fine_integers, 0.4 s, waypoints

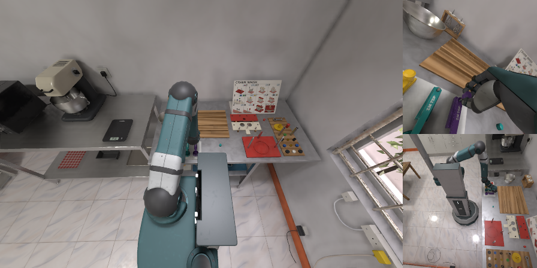R -17 -483 75, 2 -7 -100, -24 -97 6, 7, tips 14 37 123, 25 59 125, 6 58 125. Base. Head -90 53. Camera -60 98 922, 0 -60 -80, -100 0 0
-1661,-48272,7455,30529,-3670,487,734,1445,3655,12337,2516,5946,12490,610,5831,12466,0,0,0,-15721,9254

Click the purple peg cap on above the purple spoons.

-1598,-48212,6438,30525,-3654,490,0,2043,6555,11036,2154,4528,11928,515,4509,11766,0,0,1,-15719,9253
